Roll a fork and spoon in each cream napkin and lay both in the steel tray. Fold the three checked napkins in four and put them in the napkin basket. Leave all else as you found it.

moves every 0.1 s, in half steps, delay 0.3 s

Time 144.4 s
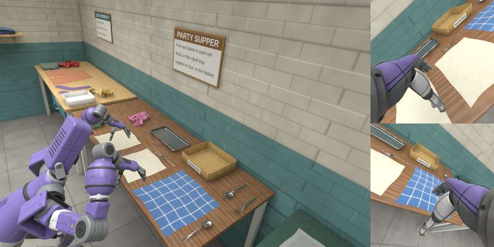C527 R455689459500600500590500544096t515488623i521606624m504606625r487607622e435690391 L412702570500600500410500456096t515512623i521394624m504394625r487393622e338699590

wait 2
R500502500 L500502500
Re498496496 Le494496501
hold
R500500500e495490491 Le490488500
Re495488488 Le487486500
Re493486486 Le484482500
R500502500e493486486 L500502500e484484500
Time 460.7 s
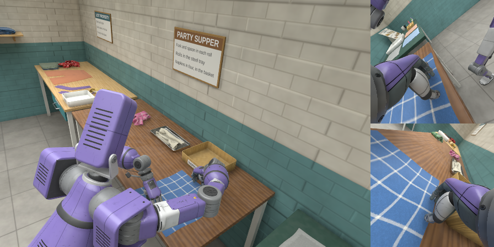C527 R542729503503600505438498578044t515517624i521576626m504576625r487577622e542669413 L481729457504600501438502578044t515483624i521423625m504424625r487423622e399685505

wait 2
R500502500 L502500501
R500504500 L502504501
R500508500 L500506500
L500510500
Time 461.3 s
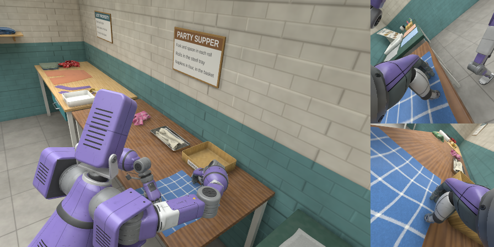C527 R542731503503600505438498578044t515517624i521576626m504576625r487577622e541670414 L481731457504600501438502578044t515483624i521423625m504424625r487423622e398686505

hold
L500510500500500500500
Rt500501500 Lt501500500
hold
R502508501
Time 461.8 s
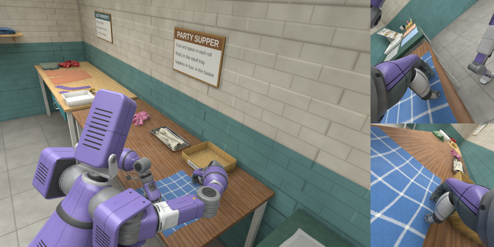C527 R541731503503600505438498578044t515517624i521576626m504576625r487577622e541670414 L481731457504600501438501578044t515483624i521424625m504424625r487423622e399686505

hold
Rt500501500 Lt501499501
R500508500500500500500t500505500i500494500m500495500r500495500 Lt501495500i500505500m500505500r500505500
L499508502
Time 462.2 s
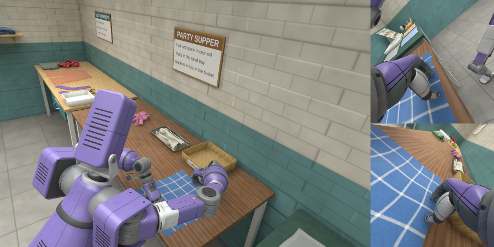C527 R541731503503600505438498578045t515517624i521576626m504576625r487577622e541670414 L481731457504600501438501578044t515483624i521424625m504424625r487423622e399686505

Ri500494500m500495500r500495500 Lt500495500i500505500m500505500r500505500
Rt500505500i500493500m500495500r500495500 Li500505500m500505500r500505500
Ri500493500m500495500r500495500 L500506500t500495500i500505500m500505500r500505500
R503510500t500505500i500493500m500495500r500494500 Lt500494500i500505500m500505500r500505500
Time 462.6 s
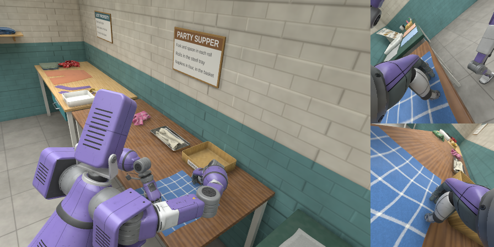C527 R541731503504600505438499578037t515519624i521571626m504571625r487572622e541670414 L481731457504600501438501578039t515482624i521428625m504429625r487428622e399686505

R503510500498500499500t500505500i500492499m500495500r500494500 Li500505500m500505500r500505500
R503510497t500505500i500491499m500495500r500494500 Lt500493500i500505500m500505500r500505500
Rt500505500i500492499m500495500r500494500 L500508500t501493500i500506500m500506500r500505500
Rt500506500i500493500m500494500r500494500 Lt501492500i500506500m500506500r500505500
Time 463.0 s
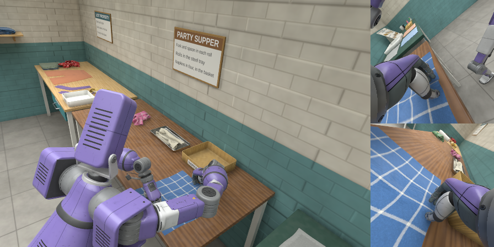C527 R541731504504600505438498578027t515524625i521566626m504565625r487564622e541670414 L481731457504600501437501578031t514480625i521433626m504435626r487435622e399686505

Rt500506500i500494500m500494500r500494500 Lt500491499i500506500m500506500r500505500
Rt500506500i500494500m500494500r500494500 L501508498t500490499i500506500m500506500r500506500
Rt500506500i500492499m500494500r500494500 L501506498t500490499i500506500m500506500r500506500
Rt500506500i500492499m500494500r500494500 Lt501492500i500506500m500506500r500506500
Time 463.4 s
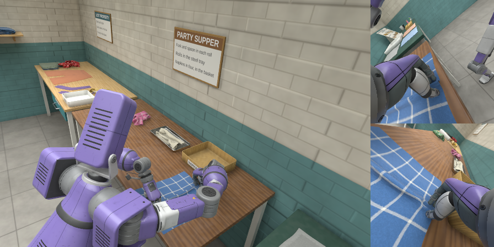C527 R541731503504600505438499578014t515529625i521558626m504558626r487557622e541670414 L481731457504600502437501578021t515477625i521440626m504443626r487441622e398686505

Rt500506500i500492498m500494500r500494499 Lt501494500i500507500m500506500r500506500
Rt500506499m500494499 L499508502t500494500i500507499m500505500r500506500
Rt500507500 Lt500493499i500506498
Rt500504499i500499499m500499499 Lt500493500
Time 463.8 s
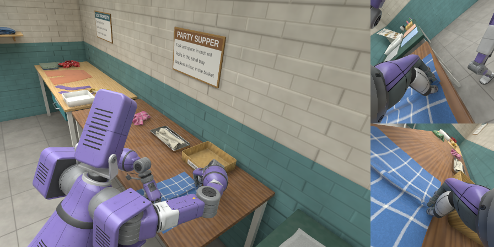C527 R542731503504600504438499578000t515536625i521550626m504550626r487549622e541670414 L481731457504600501438502578004t515467625i521447626m504450626r487449622e399686505

Rt501512496i499494498m501497499 Lm501502499
Rt502519493i499490496m501495498 Lt501489497i500505499m501504498
Rt503523491i498487495m501493497 Lt502480492i499510496m501506496
Rt503521491 Lt503474489i498514494m501508495
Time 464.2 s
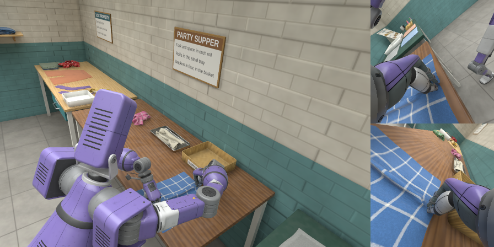C527 R542731503504600504438499578000t515539625i521548625m504547625r487547621e541670414 L481731457504600501438501578000t515465626i521451625m504452626r487453622e398686505

hold
Ri495492496
R500502500499500502500 L500502500i496510495
R502494501i496492496 L499494502
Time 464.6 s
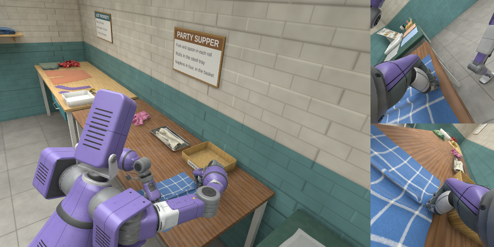C527 R542731503504600504438499578000t514543623i525544624m504546625r487547621e541670414 L481731457504600501438501578000t515464625i524454624m505453626r487453622e398686505

R500482503500500503500 L499484502
R497472503 L497472503
R496466505 L496466505i495508496
R495464506 L495466506
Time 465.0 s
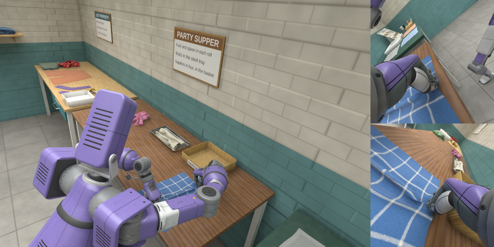C527 R542730503503600504438499578000t515547622i525545624m504546625r487547621e541670414 L481730457504600501438502578000t515464625i525455624m505453625r487453622e398686505

R494466508 L494470508
R494472508t501502500i496502500m500502499r500504500 L494472508499502502500i497512495
R495480506t501499501i496503501 L495478506
R496484505t500496501i497504501m500503500 L497484503
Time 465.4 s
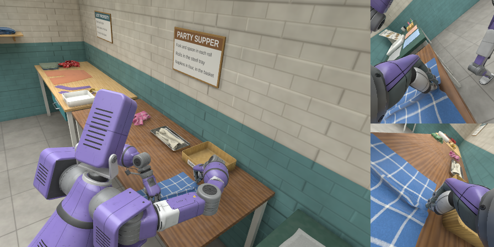C527 R541723504503600504438498578000t515547622i525545624m504546625r487547621e542666414 L480723458504600501438502578000t514462625i522452625m505453625r487453622e398682506

R499492502i499500500m500501500 L499492502
Rt501496500i500499500
hold
Rm499501501
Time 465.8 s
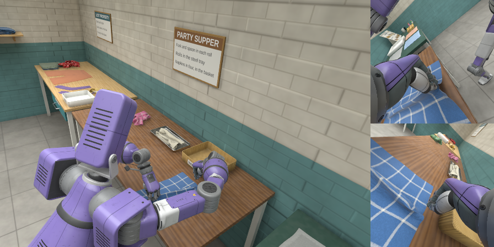C527 R540719505503600504438498578000t513547622i522550625m504550625r487551621e541665415 L479719459503600500438502579000t514463625i522453625m505453625r487453622e397681507

Rt500497501i501500500
R500504497t500492501i502505501m499506501r500504501 L500502500
R499506494499500502500t500484502i502514502m499511501r500512501 L501504498
R498510490t500478502i502520503m499518501r500515500 L504508498500498500500
R497514487499500502500i500518501m500514500r501510499 L505510497
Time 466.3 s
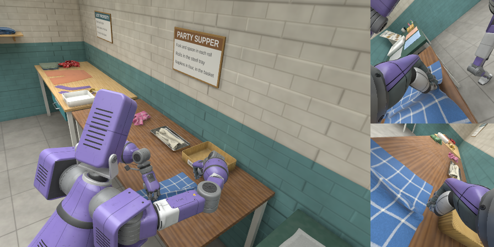C527 R540719505503600504438498578000t513546621i523549625m503549625r487551621e541665415 L479719459503600500438502579000t514463625i522453625m505453625r487453622e397681507

R497518487497500503500t501491500i500513499m501510500r500508500 L505512497501500498500
R497520487t501497500i499509498 L504512498
R496520489i499503499m501501500 L504514498
R496522489499500502500t501501501i498500499r500501500 L505514497
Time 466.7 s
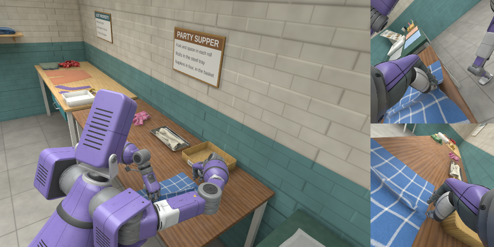C527 R539722503502600503438499578028t513524623i524566628m502568626r488566621e542666413 L480721459503600500438502578000t514463625i522453625m505453625r487453622e398682507

R498522493e501504496 L505514497
R499522494 L505514497
R500520497t501501500i499499499m501499499 L503512497
R498520499 L500510497
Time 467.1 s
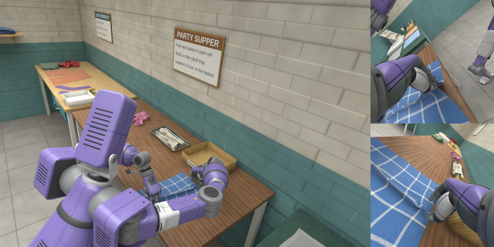C527 R538726501500600502438498578032t514523624i522570626m503570626r487570622e543668412 L481724458504600501438502578000t514463625i522453625m505453625r487453622e399683506

R500516500
R500512500 L500504500
hold
L500502500
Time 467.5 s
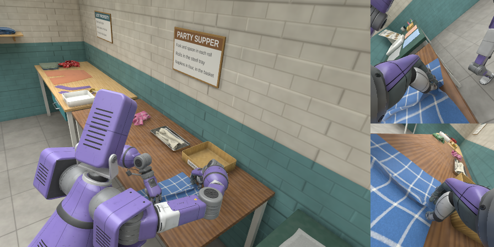C527 R538730500500600502438498578030t515524624i521569625m504569625r487570622e543670412 L481726458504600501438502578000t514463625i522453625m505453625r487453622e399684506

hold
hold
hold
R500504500
R500506500
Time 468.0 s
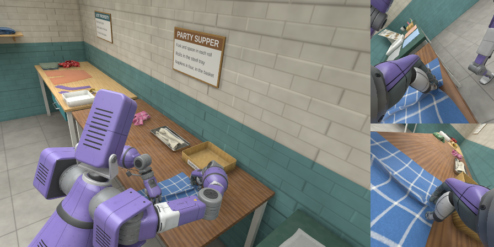C527 R538731500500600502438499578030t515524624i521569625m504569625r487570622e543670412 L481726458504600501438502578000t514463625i522453625m505453625r487453622e399685506

hold
R500508500
hold
Rt500501501
Rt500502500r500496500
Rt501507499i500497500m500498500r500494500
Rt500503500i500499500r500498500
Rt500504500i500496500m500495500r500495500
Rt500503500r500495500
Rt500504500i500496500m500495500r500494500
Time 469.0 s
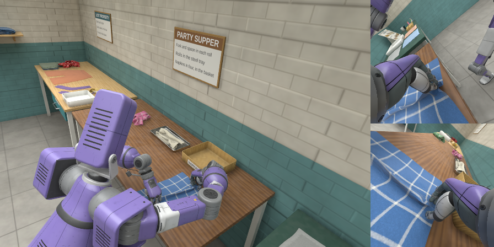C527 R539731500500600502438499578026t515527624i521567625m504567625r487565622e542670412 L481726458504600501438502578000t514463625i522453625m505453625r487453622e399685506

Rt500505500i500496500m500495500r500494500
Ri500496500m500495500r500494500
Rt500505500i500496500m500495500r500494500
Rt500506500i500496500m500495500r500494500
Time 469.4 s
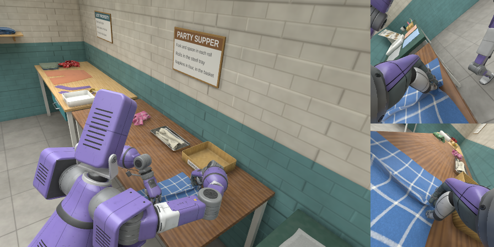C527 R539731500500600502438499578019t515528624i521563625m504561625r487559622e542670412 L481726458504600501438502578000t514463625i522453625m505453625r487453622e399685506

Rt500506500i500496500m500495500r500494500
Rt500507499i500496500m500495500r500494500
Rt500507499i500496500m500495500
Rt500507500i500495500m500495500
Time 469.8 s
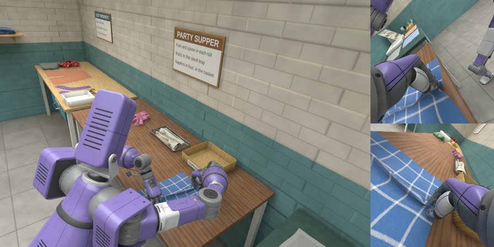C527 R539731500500600502438499578010t515532625i521558625m504555625r487551622e542670412 L481726458504600501438502578000t514463625i522453625m505453625r487453622e399685506

Ri500495500m500495500
Rt500502499i500494499m500495499
Ri500493499m500497499
Rt500507498i500496499
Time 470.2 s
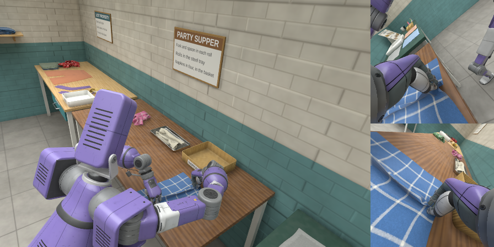C527 R538731500500600502438499578003t515535626i521554626m504551627r487547622e542670412 L481726458504600501438502578000t514463625i522453625m505453625r487453622e399685506

Rt501515496i500496498m500496498
Rt502523493i499492496m500494496
Rt503528490i499488495m501492496
Ri499488495
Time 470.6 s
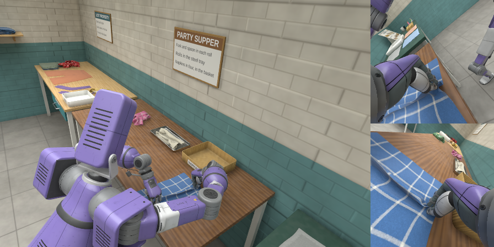C527 R538731501500600502438498578001t515535625i521551625m504550626r487547622e542670412 L481726458504600501438502578000t514463625i522453625m505453625r487453622e399685506

Rm501491496
R498508499
hold
hold
hold
R500510500
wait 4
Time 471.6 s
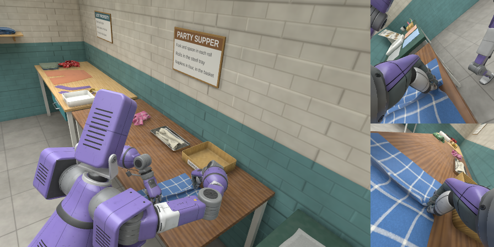C527 R538731501500600502438498578000t516538625i522551626m504550626r487547622e542670412 L481726458504600501438502578000t514463625i522453625m505453625r487453622e399685506

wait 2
R498502499 L502498501
R498496499 L502494501
R499486502 L502488501502498501500
R497474503 L500482503
R496466505 L499476504
R495468506500498500500 L495474506
R495470509 L495474506
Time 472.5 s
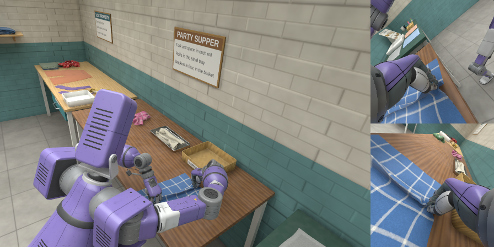C527 R538728501500600502438499578000t516539625i522552626m504550626r487547622e543669412 L482724458503600502437501578000t514463625i522453625m505453625r487453622e399683506

R494474508 L494476508e495480506
R496480505 L495478506
R497488503 L496484505
R499494502
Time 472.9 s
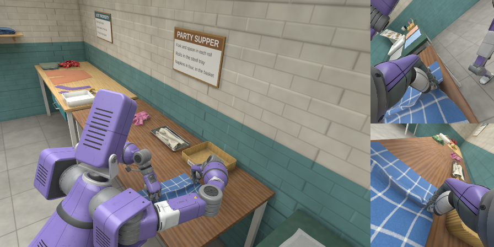C527 R537722502500600502437498578000t516539625i522552626m504550626r487547622e543666413 L481719459503600502437501578000t514463625i522453625m505453625r487453622e399680507

hold
R500500500 L500500500
hold
R500498500 L500498500
R500492503502500501500 L500492500502500501500
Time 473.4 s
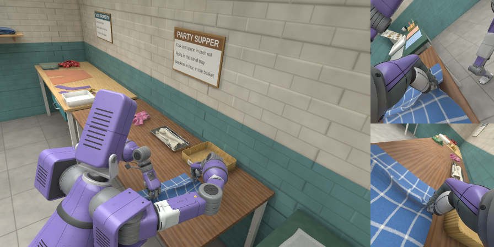C527 R536720503500600502437499578000t516539625i522552626m504550626r487547622e543665413 L480717460503600502437501578000t514463625i522453625m505453625r487453622e398679508

R501482506503502503500 L499482502503500503500
R500472510505502504500 L497474503506502505500
R497464513509500505500 L495466503509502508500
R495458516511500506500e502484501 L492460506509500508500
R495458516509502508500 L491460508509500508500
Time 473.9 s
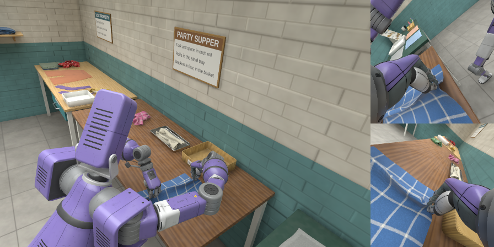C527 R536717504499600504438496578000t516539625i522552626m504550626r487547622e543665413 L480713460502600504438498578000t514463625i522453625m505453625r487453622e400676508

R493456518509502508500 L490460510511500509500
R490458518509500508500 L491458511512500510500
R489460520511500509500 L490460512512500510500
R488460521512500510500 L487460515511500512500
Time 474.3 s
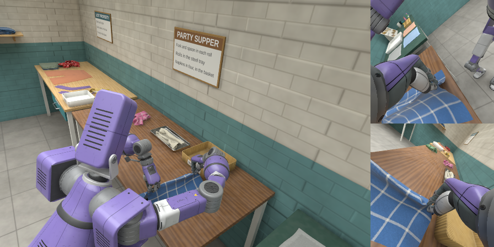C527 R535708508494599511439487578000t516539625i522552626m504550626r487547622e543662413 L478705462496599511438488578000t514463625i522453625m505452625r487453622e403670509

R485462521512500510500 L485462519511500512500
R485462521514500511500 L482462522514500511500
R486468520512500510500 L481468520512500510500e500460500
R486474520511500509500 L484472520511500509500
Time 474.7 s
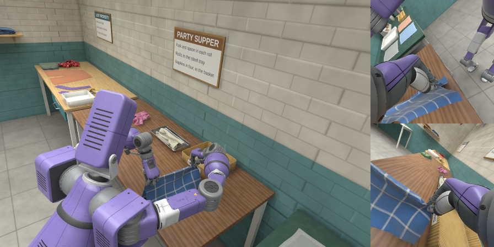C527 R532699512487597519440477576000t516539625i522552626m504550626r487547622e542661415 L475696466488597520439477576000t514463625i522453625m505452626r487453622e405662510

R489480517509500505500 L487480515508500506500
R493488512505500504500 L491486511505500504500
R496492505503500503500 L495492506503500503500
hold
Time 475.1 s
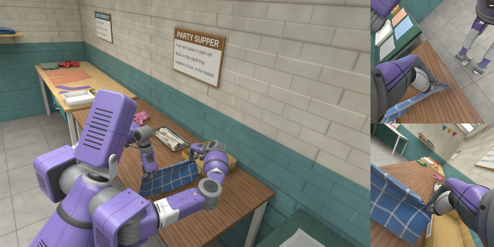C527 R529693516481595527441467574000t516539625i522552626m504550626r487547622e541662416 L471690470482595527441468574000t514462625i522453625m505452626r487453622e405656510

hold
hold
hold
hold
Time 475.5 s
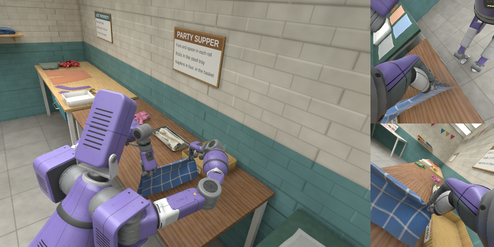C527 R529692517480594528442466574000t516539625i522552626m504550626r487547622e541662416 L470689471481594529442466574000t514462624i522453625m505452626r487453622e405655510

hold
R503506497 L504506495
R508514491502500501500 L508512491502500501500
R514520486503500503500 L513520485505500504500
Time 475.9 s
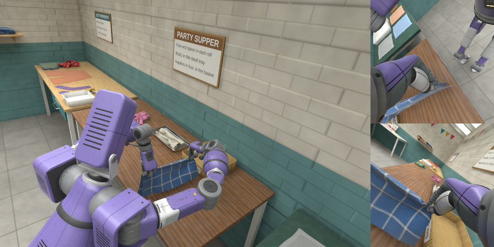C527 R529692517480594528442466574000t516539625i522552626m504550626r487547622e541662416 L470689471481594529441466574000t514462624i522453625m505452626r487453622e405655510

R517526483505500504500 L516526480505500504500
R518530478505498504500 L518530478505500504500
R519534477506498505500e512520473 L519532477505500504500
R519532477505500504500e512518473 L519532477505500504500
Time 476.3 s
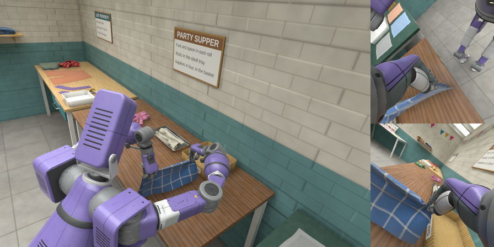C527 R531696515479593530442464573000t516539625i522552626m504550626r487547622e542665413 L473693468480593531442463573000t514462624i522452625m505452626r487453622e410656509

R518534478503500503500 L519534477505500504500
R518534478503500503500 L519534477
R518532478505500504500 L519532477504500501500
R518532478505500504500 L519534477503500503500
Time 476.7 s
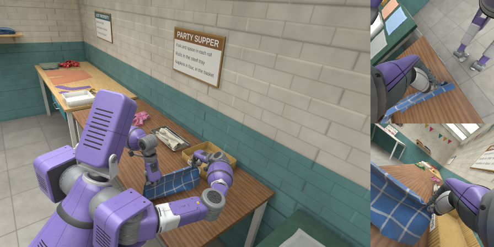C527 R534703510476591533443460571000t516539625i522552626m504550626r487547622e545670408 L477700464477591534443459572000t514462624i522452625m505452626r487453622e417658508

R518532478 L519534477503500503500
R518532478503500503500 L519532477503500503500
R518530478503500503500 L520532475503500503500
R519530477503500503500 L520532475503500503500
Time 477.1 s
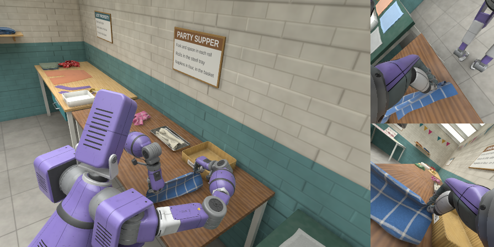C527 R538709505474590535444456570000t516539625i522552626m504550626r487547622e546675403 L481707459475590536444456570000t514462624i522452625m505452626r487453622e424661505

R521530478503500503500 L520532475504500501500
R519528480503500503500 L520530475504500501500
R519528477503500503500 L520530475503502503500
R520528475503500503500 L522530474503500503500e534506481
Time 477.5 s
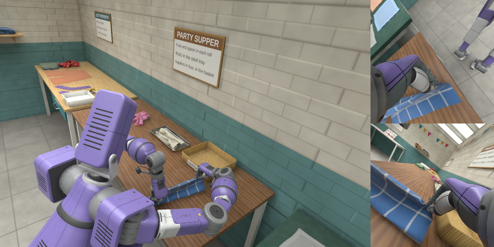C527 R542716501473589538445454569000t516539625i522552626m504550626r487547622e546679400 L485714454473588538445453569000t514462624i522452625m505452626r487453622e431664502

R522526476503500503500 L522528474
R520526475503500503500 L522528474502500501500
R520524475e502506488 L520528472503500503500
R520522475503500503500 L521526471
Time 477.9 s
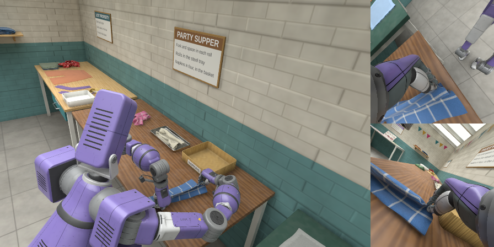C527 R546721496471587540446451568000t516539625i522552626m504550626r487547622e546683397 L489720449472587541446451568000t514462624i522452625m505452626r487453622e439666498

R522520474 L524524471503500503500
R519518477500500503500 L522522474
R518514478502500501500 L517518476
R513510485502500501500 L512512482503500500500
